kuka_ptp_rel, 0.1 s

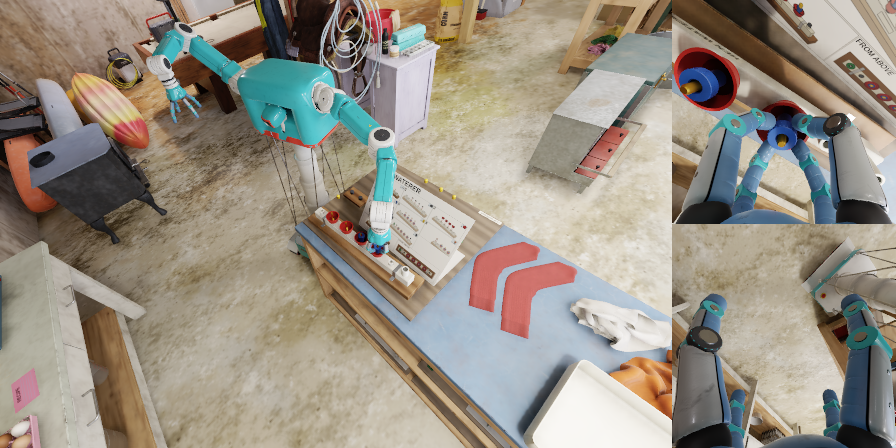R joints -5 127 23 118 131 -84 -54, 310 -374 1236, 1 1 -100, 1 100 1, 126, tips 0 -73 123, 72 0 123, 0 72 123, -72 0 123. L joints 35 75 -37 50 -91 84 132, 409 679 952, -1 -8 -100, -90 44 -3, 26, tips 0 19 123, 20 0 123, 0 -20 123, -19 0 123. Torso joints 540. Base. Camera 923 964 1849, -46 -42 -78, -53 83 -14

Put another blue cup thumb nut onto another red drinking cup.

R: PTP_REL {A1 -0.12, A2 0.14, A3 0.05, A4 -0.05, A5 0.07, A6 0.09, A7 -0.04}
L: PTP_REL {A1 -0.74, A2 0.73, A3 -0.15, A4 2.21, A5 -0.72, A6 -1.04, A7 4.74}
L: GRIP(34.9)
L: SET_thumb({thumb_x 0.0, thumb_y 1.5, thumb_z 0.0})
L: SET_index({index_x 0.9, index_y 0.0, index_z 0.0})
L: SET_ring({ring_x -1.2, ring_y 0.0, ring_z -0.1})
